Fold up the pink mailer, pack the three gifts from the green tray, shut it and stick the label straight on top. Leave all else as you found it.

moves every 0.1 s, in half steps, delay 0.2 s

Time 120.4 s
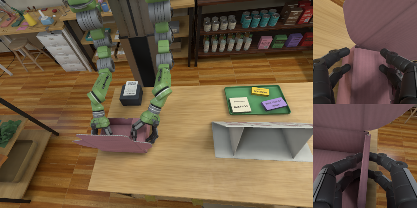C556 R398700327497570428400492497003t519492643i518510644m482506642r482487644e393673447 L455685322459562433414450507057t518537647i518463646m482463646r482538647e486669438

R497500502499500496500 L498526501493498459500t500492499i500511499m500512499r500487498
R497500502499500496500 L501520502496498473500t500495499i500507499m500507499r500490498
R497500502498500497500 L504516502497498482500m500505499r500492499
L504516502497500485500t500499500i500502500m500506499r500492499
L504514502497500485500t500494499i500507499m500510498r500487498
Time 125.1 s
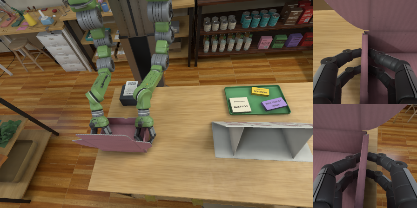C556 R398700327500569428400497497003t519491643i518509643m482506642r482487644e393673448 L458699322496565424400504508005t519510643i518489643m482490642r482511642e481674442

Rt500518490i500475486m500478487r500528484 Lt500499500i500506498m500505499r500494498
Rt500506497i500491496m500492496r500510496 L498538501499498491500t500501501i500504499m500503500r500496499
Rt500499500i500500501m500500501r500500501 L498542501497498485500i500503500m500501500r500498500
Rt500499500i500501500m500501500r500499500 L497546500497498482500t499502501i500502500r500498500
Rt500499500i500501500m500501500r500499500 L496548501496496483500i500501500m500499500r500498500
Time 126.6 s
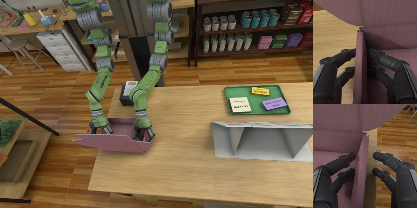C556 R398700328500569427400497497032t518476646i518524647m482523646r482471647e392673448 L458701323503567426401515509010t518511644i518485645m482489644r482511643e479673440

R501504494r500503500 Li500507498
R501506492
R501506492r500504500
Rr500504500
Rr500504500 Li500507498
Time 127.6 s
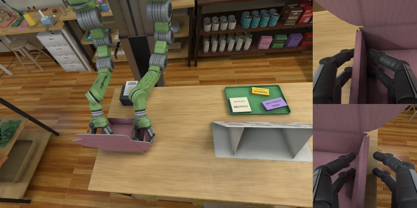C556 R398700327500569427400497497032t518476646i518524647m482523646r482473647e393673447 L457701323505566425401515507011t518511644i518484645m482488644r482510642e479673441

Rr500505499
Lm500504499
Rr500505499
hold
Rr500505499
hold
Rr500505499
hold
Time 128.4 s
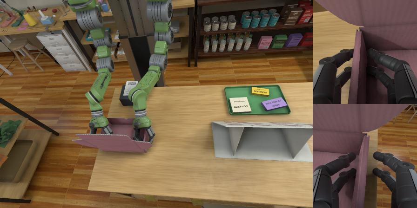C556 R398700327500569427400497497032t518476646i518524647m482523646r482475647e393673447 L457701323505565424401515506011t518511644i518484645m482487644r482510642e479674441

hold
Rr500505499
hold
hold
Rr500505499
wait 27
R500496497499506498500t500501500i500499500m500499500r500503499
R503488498496512498500t500502499i500496499m500497499r500504499
R504482499493514497500t500508497i500487496m500488496r500513496
R506482501493514497500t500515495i500478492m500479492r500522492
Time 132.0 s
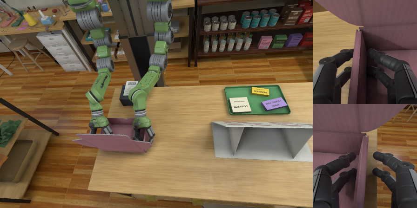C556 R398699327498568426400499501030t518477646i518523647m482523646r482476646e393673447 L457701323505565424401515506011t518511644i518484645m482487644r482510642e479674441

Rt500516494i500476490m500477491r500526490
R502498499t500509497i500487495m500487495r500516494
Rt500489505i500514505m500514506r500489505 Lr500500502
R502500496500500500500t500502501i500494499m500495500r500507499
Rt500515493i500477488m500478489r500524488
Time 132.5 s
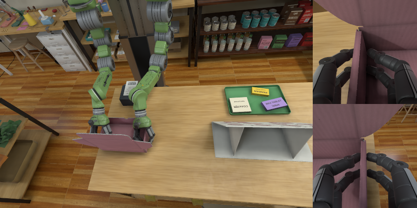C556 R398696328494566425400500507007t518487643i518510643m482510643r482488644e394673449 L457701322505565424401515507011t518511644i518484645m482487644r482509641e479674441

Rt500528484i500461475m500462475r500540474
Rt500522487i500466477m500467478r500535477
R502504499500500493500i500467478
R497504500499500481500r500534478
R494504499498500472500r500533478
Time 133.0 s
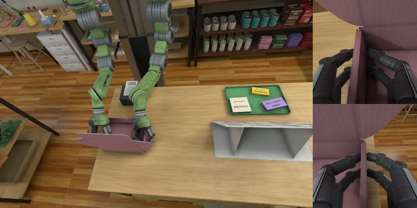C556 R398696327496565424400502508003t518490643i518508643m482509643r482490643e393673449 L457701322505565424401515507011t518511644i518484645m482487644r482509641e479674441

R493504497498500470500i500469479m500468479
R492504499500500468500t500524486i500471481
R491506497499502467500i500474482
R491506497498502472500
Ri500478484r500532478
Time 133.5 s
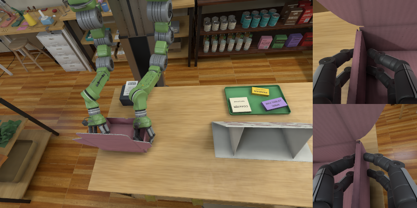C556 R397696328513563423404527506003t517484645i518503642m482510643r482490644e390674450 L457701322504564424401515507011t518511644i518484645m482487644r482509641e479674441

Rt502530484i500480486m500467479
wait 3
Rt501530483i500481487
R498508497502504496500t501527486i500485491m500471484r500529482
R499516496502504510500t501523489i499491495m499477488r499523487
R504526495504504524500t502520491i499496498m499481491r499519490
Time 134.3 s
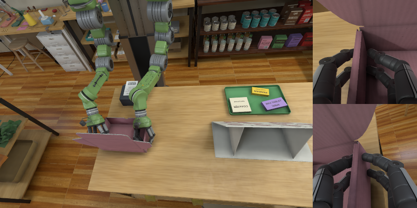C556 R397697328516562423405531506003t517483645i518502641m482510643r482490644e390674451 L457701322505564424401515507011t518511644i518484645m482487644r482510641e479674441

R505534497505502531500t502517492i499498499m499485493r499516491
R507544495506502533500t501514494i499498499m499488495r499514493
R507554495507502534500t500510496i500491495
R508558497510502532500t499508498i500490496m500489497r500512495
R505554497509500520500t499506499i500489496m500490497
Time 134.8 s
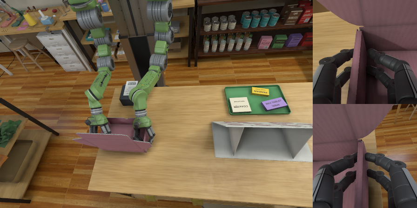C556 R398698328497563423400504508004t519489643i518509643m482509642r482490643e393674450 L457701323505564423401515507011t518511644i518484646m482487644r482509642e479674441

Rt499505499i500489496r500511496
Rt500504498m500491497
Ri500489496
hold
Rm500492497r500511496
